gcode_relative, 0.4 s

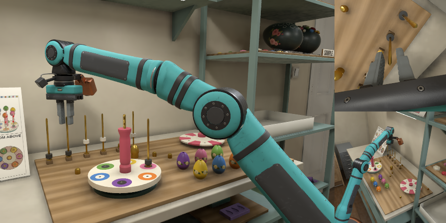R 620 738 154, -1 0 -100, 46 89 0, 22. Base. Camera -261 583 318, 96 -22 -16, -22 -98 1

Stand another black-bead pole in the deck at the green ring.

G91 G1 X0.4 Y0.0 Z-4.8 A0.0 B-0.1 C0.0 S21.7
